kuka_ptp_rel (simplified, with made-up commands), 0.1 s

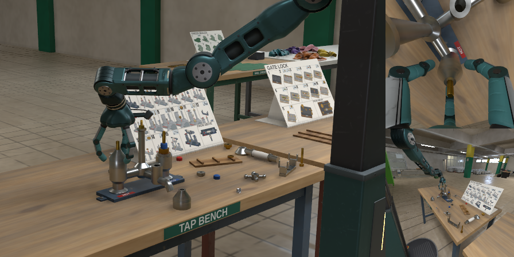R joints -41 47 43 -40 -96 -81, 520 290 982, 1 0 -100, -50 87 0, 65, tips 0 -41 153, 35 20 152, -35 20 153. Torso joints 825. Base. Camera -799 1283 1465, 69 -68 -24, -70 -71 1

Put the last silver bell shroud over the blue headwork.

PTP_REL {A1 -0.04, A2 -1.03, A3 4.87, A4 -0.30, A5 -2.39, A6 -2.62}
GRIP(65.2)
